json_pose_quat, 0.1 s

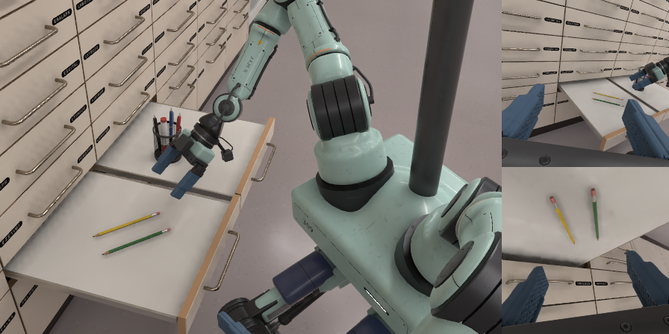R 171 -435 538, 71 3 -71, -5 100 0, 94. L 336 76 683, 20 -98 -7, -98 -20 -1, 94. Camera 506 441 1306, -43 -67 -61, -86 50 7
{"right": {"position": [0.171, -0.435, 0.538], "rotation": [0.383, -0.023, 0.923, 0.008], "gripper": 0.094}, "left": {"position": [0.336, 0.076, 0.683], "rotation": [0.430, 0.565, -0.464, 0.530], "gripper": 0.094}}

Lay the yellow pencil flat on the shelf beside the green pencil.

{"right": {"position": [0.165, -0.427, 0.549], "rotation": [0.385, -0.023, 0.923, 0.009]}}
